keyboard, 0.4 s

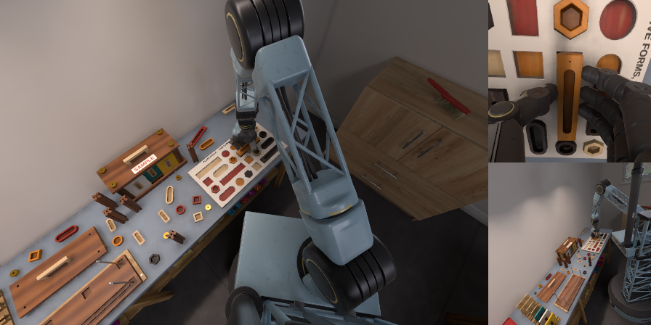R 7 901 595, 0 100 0, -70 0 71, 28, tips 0 -27 176, 30 23 178, 0 23 178, -30 23 178. Base. Camera 1723, 0 87 49, 100 0 0

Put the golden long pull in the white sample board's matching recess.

> z2 thumb 0 -10 3 index 0 7 1 middle 0 4 1 ring 0 7 1
